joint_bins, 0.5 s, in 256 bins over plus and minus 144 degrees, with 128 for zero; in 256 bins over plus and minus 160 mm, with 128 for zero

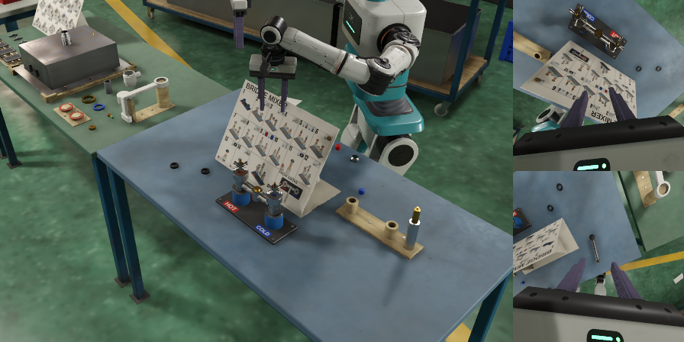R joints 110 5 -86 54 -77 106 -129, 537 -41 344, 0 0 -100, 0 -100 0, 62. L joints 105 57 -83 80 -76 109 -79, 483 357 308, -3 -14 -99, 96 -28 1, 51. Torso joints 381. Base. Camera 739 1784 1168, -11 -79 -61, -99 14 0

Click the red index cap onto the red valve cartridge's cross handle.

128 128 128 128 128 128 128 123 128 139 131 155 141 123 143 92 128 128 128 128
